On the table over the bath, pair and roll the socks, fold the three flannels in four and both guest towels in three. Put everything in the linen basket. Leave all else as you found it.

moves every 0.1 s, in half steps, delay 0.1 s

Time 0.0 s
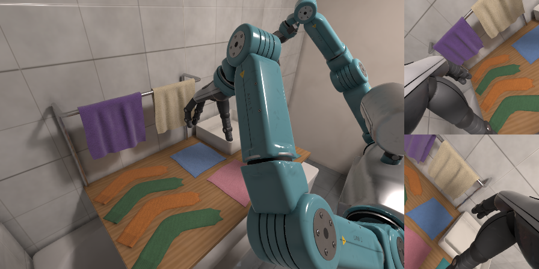C531 R560543452500600500425500566096t515488623i521606624m504606625e630545428 L504558358500600500575500434096t515512623i521394624m504394625e530560290

hold
B502503500
B508510500
B517520500
B525529501
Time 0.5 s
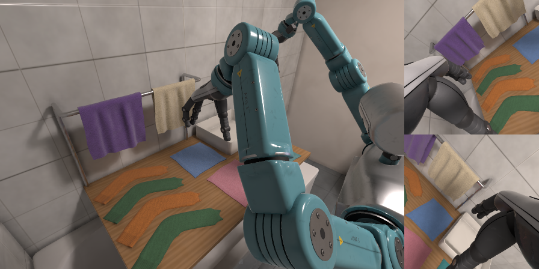C531 R556542452499600500425500566096t515488623i521606624m504606625e624545427 L499558357500600500575500434096t515512623i521394624m504394625e524559289

B531537501
B535542501
B538546501
B539548501
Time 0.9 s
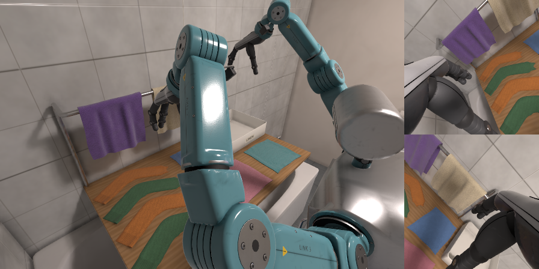C531 R531543448500600500425500566096t515488623i521606624m504606625e600545424 L475558353500600500575500434096t515512623i521394624m504394625e501560285

B539547500
B537544500
B533539501
B527533501
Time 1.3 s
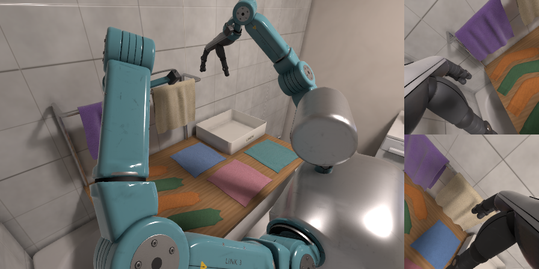C531 R505543443500600500425500566096t515488623i521606624m504606625e575545420 L449558349500600500575500434096t515512623i521394624m504394625e475560281

B520525500
B513515500
B505506500
hold
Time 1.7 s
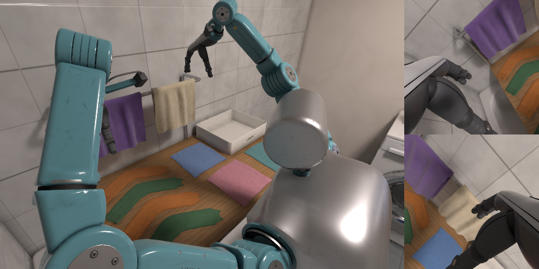C531 R495543442500600500425500566096t515488623i521606624m504606625e565545418 L439558347500600500575500434096t515512623i521394624m504394625e466560279

hold
hold
hold
hold
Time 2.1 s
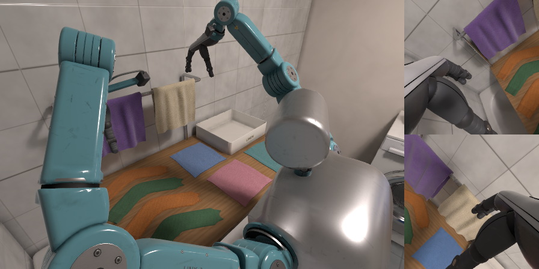C531 R496543442500600500425500566096t515488623i521606624m504606625e565545418 L440558347500600500575500434096t515512623i521394624m504394625e466560279

hold
hold
hold
hold
R499510501e498510504 L499510501e485522513
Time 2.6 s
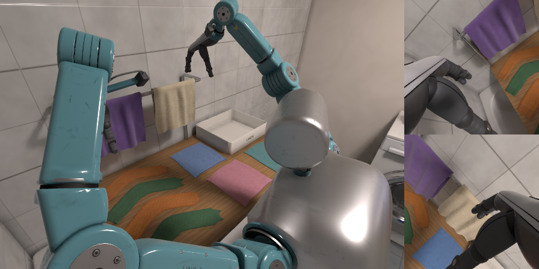C531 R496543442500600500425500566096t515488623i521606624m504606625e565545418 L440558347500600500575500434096t515512623i521394624m504394625e466560279

R497526503e499526514 L497526503e470550527
R494544505499500499500e500540524 L494544505499500499500e463570533
R494554505e505546536 L494554505e461576532
R500554503e509546540 L499554501e469570522
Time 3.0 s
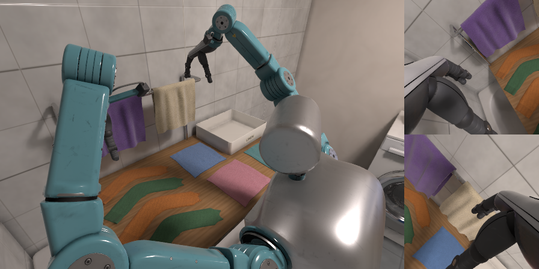C531 R495551443501600500425501566096t515488623i521606624m504606625e565553423 L439567348500600500575499434096t515512623i521394624m504394625e458573285

R501548499e505546533 L501548499e481556512
R501544499e500544524 L501542499e488544505
R500544500e499544523 L500542500e492540500
R501540499e496542520 L500540500e493538498
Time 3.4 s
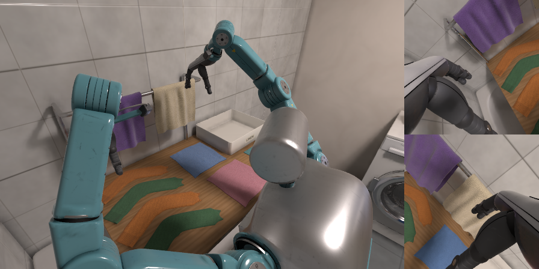C531 R495562443500600500425500566096t515488623i521606624m504606625e566562430 L439577348500600500575500434096t515512623i521394624m504394625e455584286

R503536497e498542518 L501538499e495538497
R504530496e495538512 L504532496e494534500
R504518496500500500500e493530504 L504518496e497524503
R504504496e496512498 L504504496500500500500
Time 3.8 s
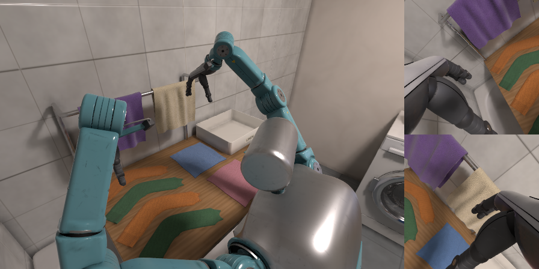C531 R496568442500600500425500566096t515488623i521606624m504606625e565570432 L439583347500600500575499434096t515512623i521394624m504394625e454591286

hold
R501498499
L499502501
R497504503500500500500 L497502503500500500500
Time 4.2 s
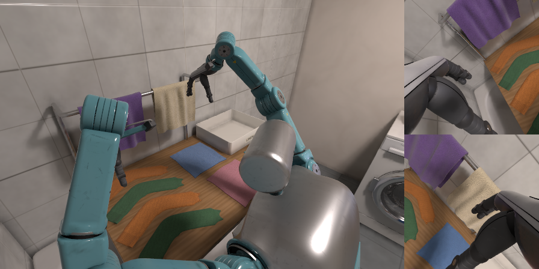C531 R496567442500600500425500566096t515488623i521606624m504606625e565570432 L440583347500600500575500434096t515512623i521394624m504394625e454591286

R500502500 L498508504500502500500t500496501i500505501m500505500
L494526508500508500500t500490501i500510501m500511500
L485546516500514500500t500489501i500513501m500512500
L479564524500520500500t500487500i500512500m500512500
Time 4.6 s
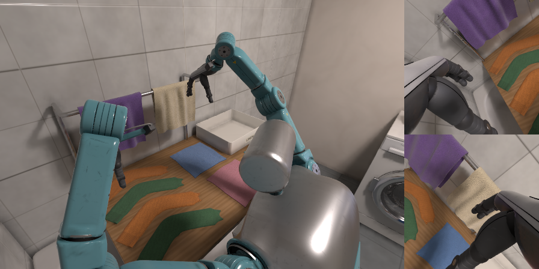C531 R496568442500600500425500566096t515488623i521606624m504606625e565570432 L438588349500600500572500430083t515503624i521405626m504404625e452594285

L476574530500526500500t500488500i500511500m500512500
L473580532500528500500t500492500i500504500m500507500
L471582537500528500500t500490500i500506500m500504500
L471582537501528499500t500499500i500501500e489542488
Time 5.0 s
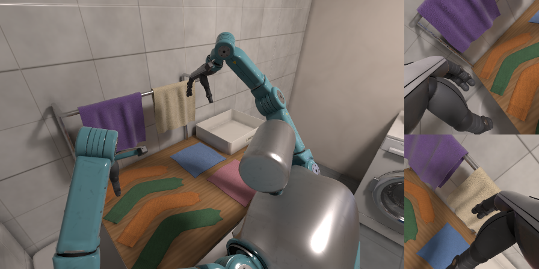C531 R496568442500600500425500566096t515488623i521606624m504606625e565570432 L433605356500600499557500418061t515490624i521415626m504414625e449605283

L470582538501528499500t500497500i500502500m500502500e492538488
L471582539501528501500t501482498i500512499m500508499
L469580541501528501500t500499500i500500499m500501500
L469580541500528500500i500499500m500501500
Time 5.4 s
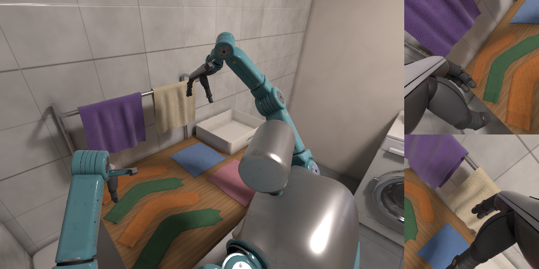C531 R496568442500600500425500566096t515488623i521606624m504606625e565571432 L426622364500600500538500407044t516480624i521423625m504419625e446613282

L468580542500528500500
L469578544501528499500
L469576544501528499500
L468576545501528501500
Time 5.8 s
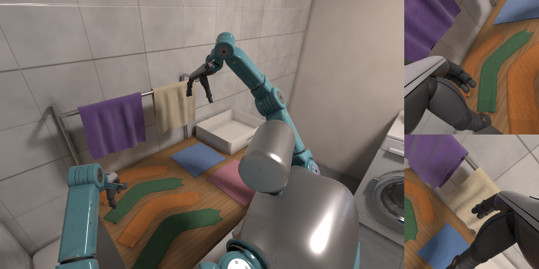C531 R496568442500600500425500566096t515488623i521606624m504606625e565571432 L420639374501600500517500402054t515488624i521419625m504418625e444620288

L466576546501528501500
L465576548500530500500e490524555
L466574549500530500500e492522563
L466572552501528501500
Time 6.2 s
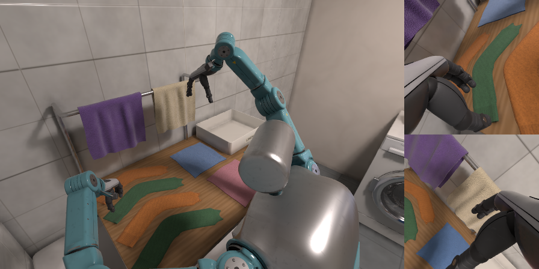C531 R496568442500600500425500566096t515488623i521606624m504606625e565571432 L412655384501600500495500400054t515488624i521419625m504418625e441625300

L468568548500526503500
L469560544500524503500
L475548538501520501500
L483534529501516501500
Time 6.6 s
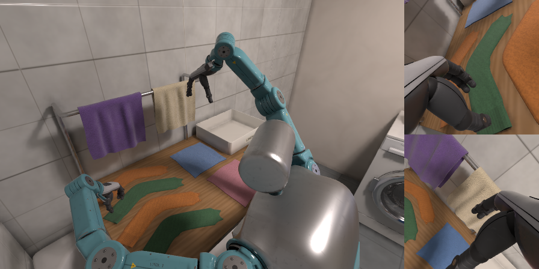C531 R496568442500600500425500566096t515488623i521606624m504606625e565571432 L406668394500600501478501403054t515488624i521419625m504418625e442630317

L489522518499510501500
L494510508
hold
hold
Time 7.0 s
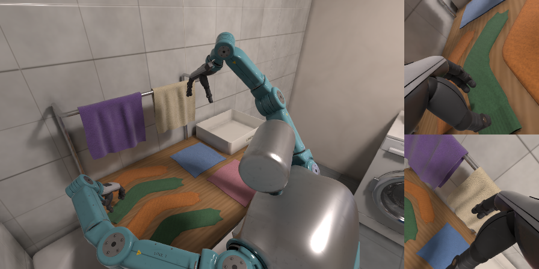C531 R496568442500600500425500566096t515488623i521606624m504606625e565571432 L405671396500600500473500404054t515488624i521419625m504418625e444631323

hold
hold
R496504498496500501500
R490508495490502504500
R488512492487504506500
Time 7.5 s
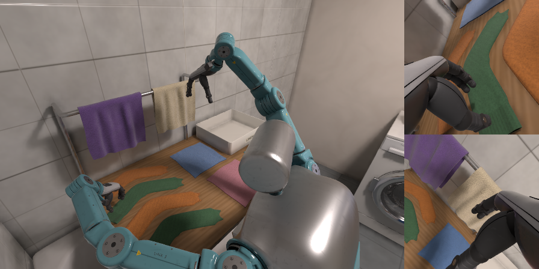C531 R495568441499600497425501566096t515488623i521606624m504606625e565571433 L405671396500600500473500404054t515488624i521419625m504418625e444631323

R484516488481504509500
R481518485475504509500
R477520480468506510500
R476524476463510509500e500516521
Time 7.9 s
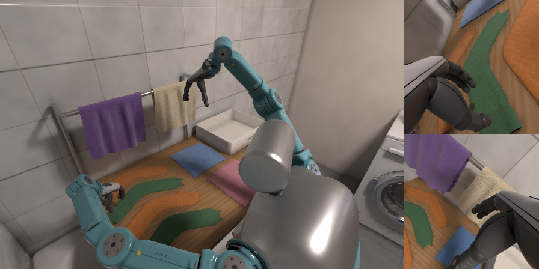C531 R491572437492598479427508568096t515488623i521606624m504606625e564574437 L405671396500600500473500404054t515488624i521419625m504418625e443631323

R476524473457512509500e504518523
R478524469451512509500e501522528
R478522466444514507500e498528531
R479520465439518504500e500530533
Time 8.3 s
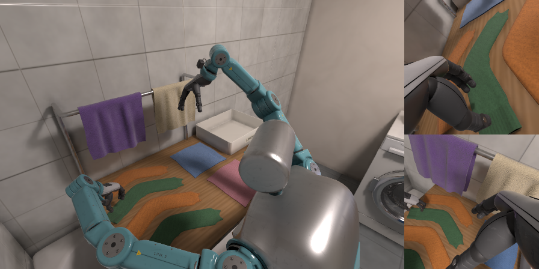C531 R485577429483584448433529568096t515488623i521606624m504606625e564579442 L405671396500600500473500404054t515488624i521419625m504418625e443631323

R481516461433520501500e501534534
R485510460427522496500e502536536
R488502454420520491500e502540536
R490486447409518488500e502544536
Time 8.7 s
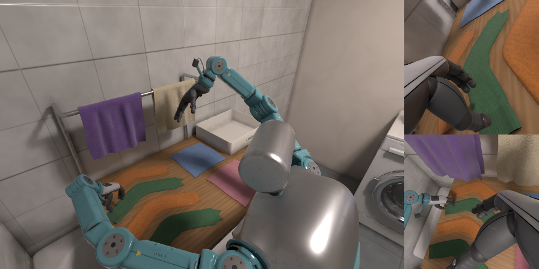C531 R481577419473547416444563553096t515488623i521606624m504606625e565586450 L405671396500600500473500404054t515488624i521419625m504418625e443631323

R493462439396514486500e502548536
R496434436390506485500e501544528
R499408442387498488500e497536521
R499392460387496488500e496532517
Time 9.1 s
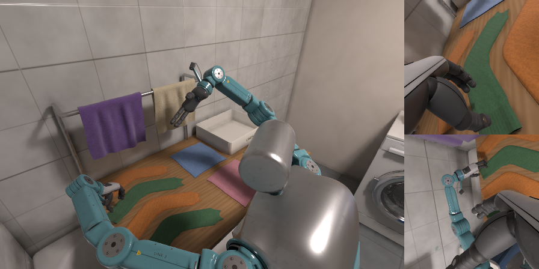C531 R480562405470476408453588492096t515488623i521606624m504606625e565595455 L405671396500600500473500404054t515488624i521419625m504418625e443631323

R499388487385496482500e499534517
R496396517381496472500e499536517
R488412540379492461500e495534515
R476436557380486449500e495538512
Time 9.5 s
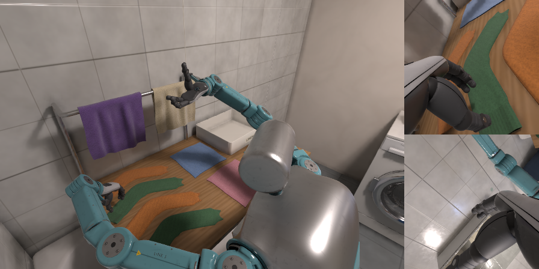C531 R479537409460420455471557424096t515488623i521606624m504606625e565602459 L405671396500600500473500404054t515488624i521419625m504418625e444631323

R463466563380480438500e490536509
R454498560382474428500e491534508
R448532550384470421500e490534507
R446564535391468417500
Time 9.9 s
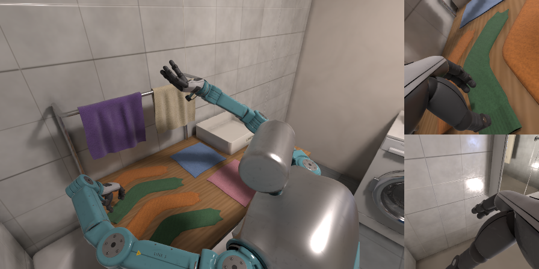C531 R468536424423438513498482402096t515488623i521606624m504606625e563609461 L405671396500600500473500404054t515488624i521419625m504418625e443631323

R447594515401470414500
R455618500413476414500
R465634488425482417500
R478644485441490419500
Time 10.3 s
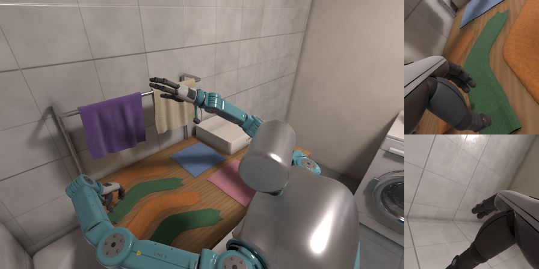C531 R458563425402508516484428433096t515488623i521606624m504606625e562616462 L405671396500600500473500404054t515488624i521419625m504418625e443631323

R491648484452498422500
R507648483460504426500
R518642484469508429500e500522503
R531634486474510432500e500520503
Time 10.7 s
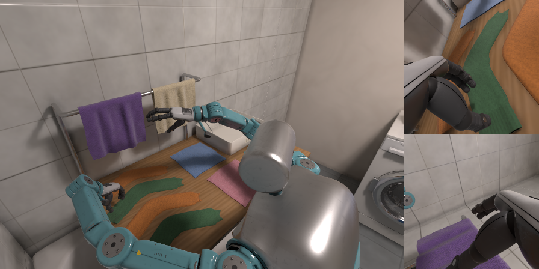C531 R459597421421561506442430457096t515488623i521606624m504606625e563621463 L405671396500600500473500404054t515488624i521419625m504418625e444631323

R539626489478512436500e503518503
R544616498485514441500e507514505
R549604504489512446500e505516503
R553594509492510449500e507518505
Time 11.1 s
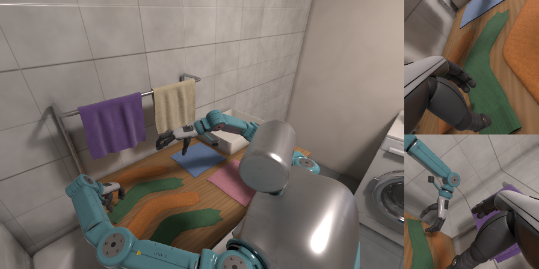C531 R470623420455589502414457472096t515488623i521606624m504606625e564625464 L405671396500600500473500404054t515488624i521419625m504418625e444631323

R552582510496508453500e505516503
R549570510497506457500e505512503
R546558510499504463500e505512503
R542548511499502469500e505510503
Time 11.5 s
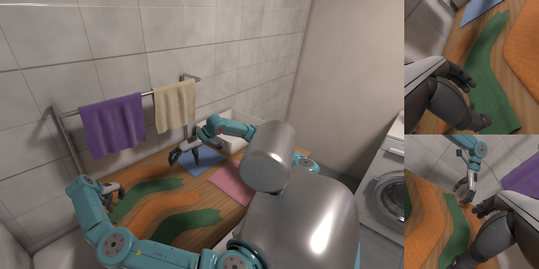C531 R482640422485599500404485477096t515488623i521606624m504606625e565628464 L405671396500600500473500404054t515488624i521419625m504418625e444631323

R535536509500502476500e504508502
R525526507500502482500
R517516504499500487500
R507508502
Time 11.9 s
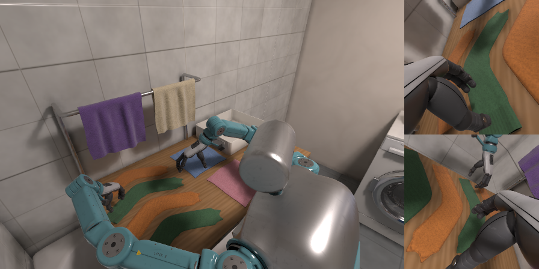C531 R488646423499600500402499478096t515488623i521606624m504606625e566630465 L405671396500600500473500404054t515488624i521419625m504418625e444631323

hold
R500500500
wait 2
R491504505t500505501i500495501m500495500
R480510510t500510501i500490501m500489500
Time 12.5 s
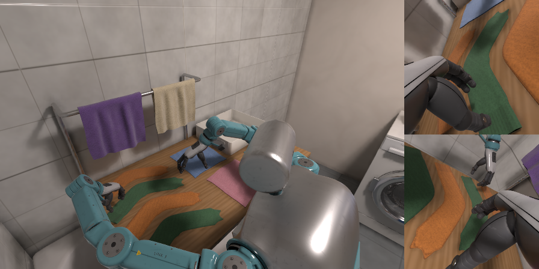C531 R488646424500600500402500478096t515489623i521604625m504605625e566630465 L405671396500600500473500404054t515488624i521419625m504418625e444631323

R469516517t500511501i500487501m500488500 L497500500
R463518522t500513500i500488500m500488500 L496502501501502499500
R460522525501500501500t500512500i500489500m500488500
R458528525t500508500i500496500m500493500 L499502501503502500500
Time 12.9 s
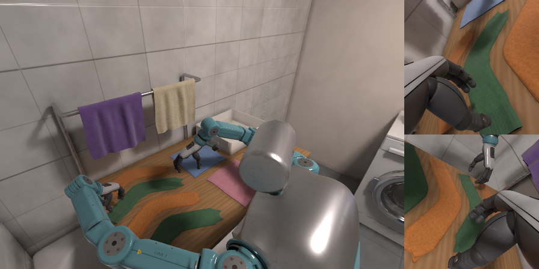C531 R480650428500600500402500478068t515505624i521588626m504589625e563632463 L404671396500600500473501404054t515488624i521419625m504418625e444631324

R459530523t500511500i500493500m500496500 L499502501
R461532522t500502500i500499500m500498500 L499504501
R461536522t500505500i500497500m500497500 L499504501500502500500
R462538521500500503500t501519497i500488499m500491499 L499504501
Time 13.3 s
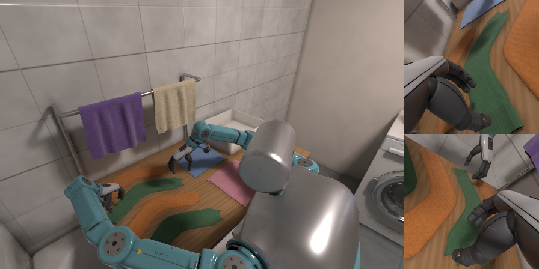C531 R472657433500600500402500478057t515512624i521583626m504584625e559635461 L404672396500600501472501404054t515488624i521419625m504418625e444631325

R466538519t500501500i500499500m500499500 L500506500501502499500
R468540518t500494500i500502500m500501500 L500508500
R467542517m500502500 L500508500
R468544515 L500512500
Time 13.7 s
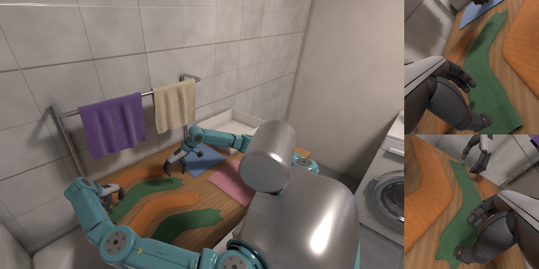C531 R464666437499600500402499478053t515513624i521581626m504582625e555639458 L404674397501600502471502404054t515488624i521419625m504418625e444632325

R472546514 L500518500
R477548513 L500522500500502500500
R485546508 L500522500
R493542504 L500522500
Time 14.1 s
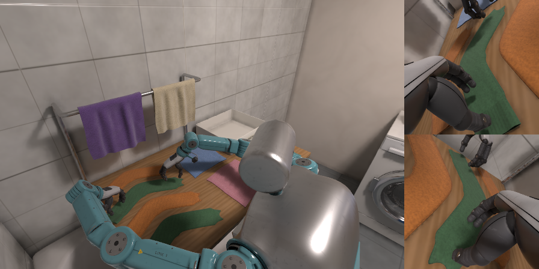C531 R459676440499600500402499478055t515512624i521581625m504582625e552644456 L404678397501600502470502405054t515488624i521419625m504418625e444634326

R497532500 L500520500
R500522500 L500516500
R500512500
hold
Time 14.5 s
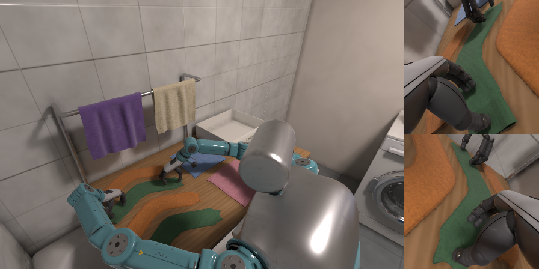C531 R459681440498600500402498478055t515512624i521581625m504582625e553646455 L404681397501600502470502405054t515488624i521419625m504418625e445636326

hold
hold
R500504500 L500504500
R500506500 L500508500
hold
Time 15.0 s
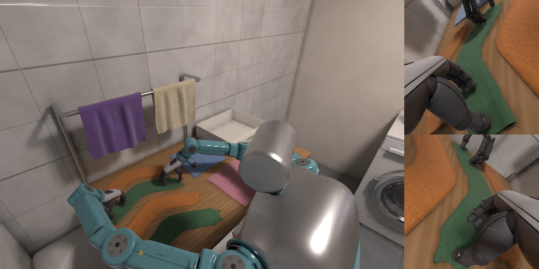C531 R459682440498600500402498478055t515512624i521581625m504582625e553647455 L404682397501600502470502405054t515488624i521419625m504418625e445636326

R500502500
L500500500
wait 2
R500502500 L500504500
R500504500 L500506500
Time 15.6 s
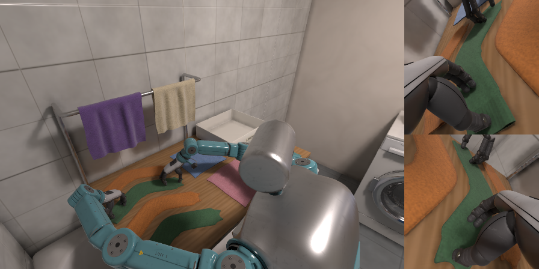C531 R459682440498600500402498478055t515512624i521581625m504582625e553647455 L404682397501600502470502405054t515488624i521419625m504418625e445636326

Re503496503
R500502500
hold
hold
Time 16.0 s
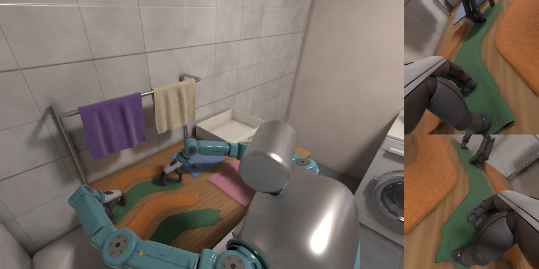C531 R459683440498600500402498478055t515512624i521581625m504582625e553646455 L404683397501600502470502405054t515488624i521419625m504418625e445636326

Rt500506500i500495500m500495500 Lt500495500i500505500m500505500
hold
Ri500495500m500495500 Lt500495500i500505500m500505500
Rt500504500i500495500m500496500 Lt500495500i500505500m500505500
Ri500495500m500496500 Li500505500m500505500
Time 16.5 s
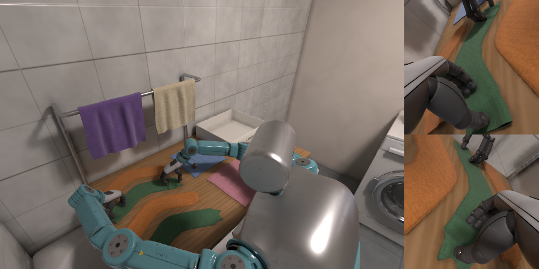C531 R459683440498600500402498478043t515517624i521576626m504576625e553646455 L404683397501600502470502405044t515483625i521425626m504425625e445636326

Rt500504500i500494500m500496500 Lt500496500i500505500m500505500
Rt500504500i500494500m500496500 Lt500496500i500506500m500505500
Rt500504500i500494500m500496500 Lt500495500i500506500m500505500
Rt500504500i500494499m500496500 Lt500495500i500506500m500505500
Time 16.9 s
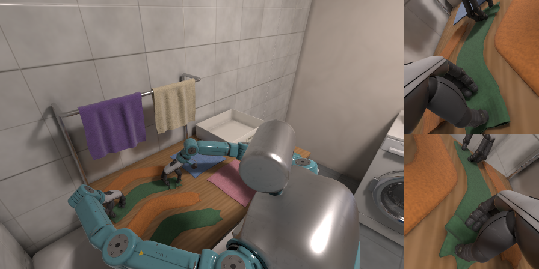C531 R459683439498600500402498478034t516521624i521569626m504571625e553646455 L404683397501600502470502405033t515479625i521432626m504431625e445636326

Rt500504500i500494499m500496500 Lt500495500i500506500m500505500
Rt500504500i500494500m500496500 Lt500495500i500506500m500505500
Rt500504500m500496500 Lt500494500i500506500m500505500
Rt500504500i500496500m500496500 Lt500494500i500507500m500505500
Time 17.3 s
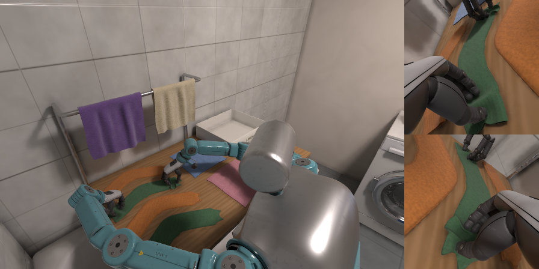C531 R459683439498600500402498478024t516526624i521563626m504566625e553646455 L404683397501600502470502405021t515474625i521439626m504437625e445636326

Rt500505500i500494500m500496500 Lt500494500i500507500m500505500
Rt499505500i500494500m500495500 Lt500494500i500507500m500505500
Rt499505500i500494500m500495500 Lt500494500i500508499m500505500
Rt500505500i500493499m500495500 Lt500494500i500508499m500505500
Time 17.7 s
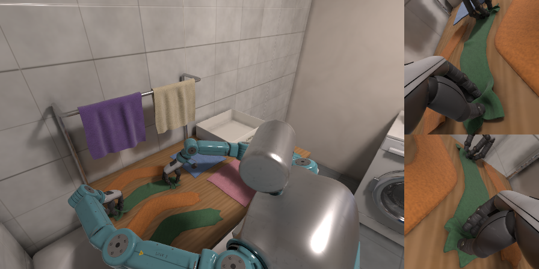C531 R459683439498600500402498478013t515531624i521557626m504561625e553646455 L404683397501600502470502405008t515467625i521446626m504443626e445636326

Rt500505500i500493499m500495500 Lt500493500i500508498m500505500
Rt500505500i500493499m500495500 Lt500493499m500505499
Rt500505500m500495500 Lm500506500
Rt500506500i500494499m500494500 Lt500497499i499502500m500506500
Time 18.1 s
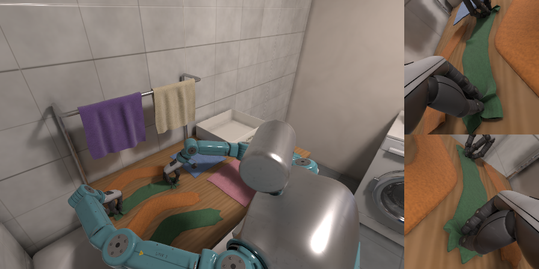C531 R459683439498600500402498478003t515536625i521551626m504556626e553646455 L404682397501600502470502405000t515464625i522450626m504449626e445636326

Rt500506500m500494500 Lt501494499i499503499m500501500
Rt500508499m500493499 Lt501486496i499508497m500502498
Rt500505499i499498500m500497499 Lt502479493i498513495m500504497
Rt501513496i499494498m500495497 Lt503475491i498516493m500506496
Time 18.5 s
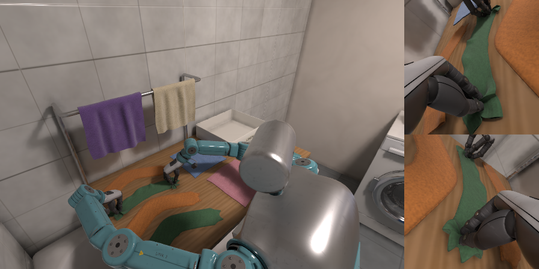C531 R459682439498600500403498478000t515538626i522550626m504552626e553646455 L404682397501600502470502405000t514462625i519450626m504450625e445636326

Rt501520493i498488495m500493496
Rt502525490i498485493m501491495
Rm501492496 Li500517493m501506497
hold
hold
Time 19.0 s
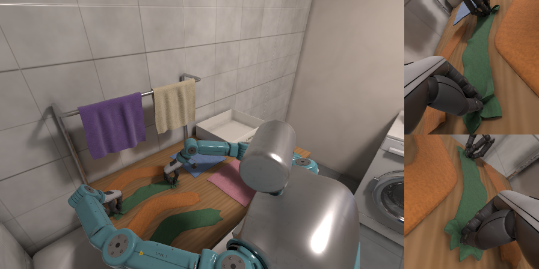C531 R459682439498600500403498478000t514539625i519551626m504552626e553646455 L404682397501600502470502405000t514462625i520450625m504451625e445636326

R500506503 L499504499
hold
hold
hold
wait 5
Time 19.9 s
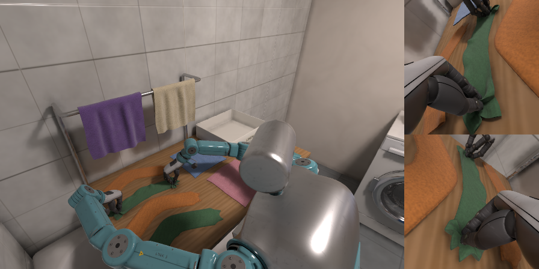C531 R459682439498600500403498478000t514539625i519551626m504552626e553646455 L404682397501600502470503405000t514462625i520450625m504451625e445637326

Lt504476490
hold
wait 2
L499504501
hold
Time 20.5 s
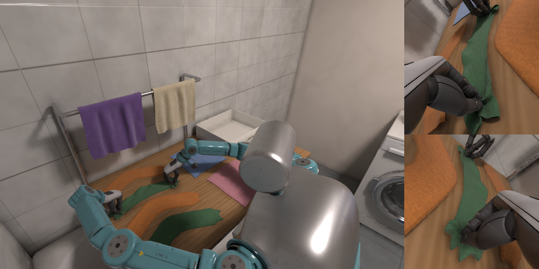C531 R459682439498600500403498478000t514539625i519551626m504552626e553646455 L404683397501600502470502405000t514462625i520451625m504451625e445637326

hold
hold
hold
hold
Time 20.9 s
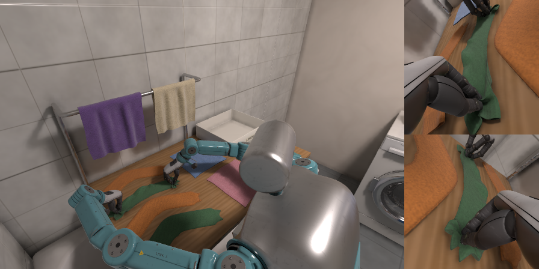C531 R459682439498600500403498478000t514539625i519551626m504552626e553646455 L404683397501600502470502405000t513462625i520451625m504451625e445637326

hold
hold
hold
hold
